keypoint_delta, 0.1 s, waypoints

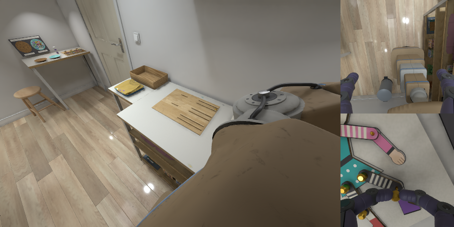R 486 547 277, 0 100 0, 29 0 -96, 8, tips 0 -14 130, 0 10 130. L -374 173 42, 0 100 0, 64 0 77, 126, tips 0 75 146, 0 -74 147. Base. Head -50 45. Camera 583, 0 71 71, 100 0 0

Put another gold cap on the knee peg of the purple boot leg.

R502506500502500493498500507t500503498i500493496 L500500500500500500500500500 B499500500 E501500
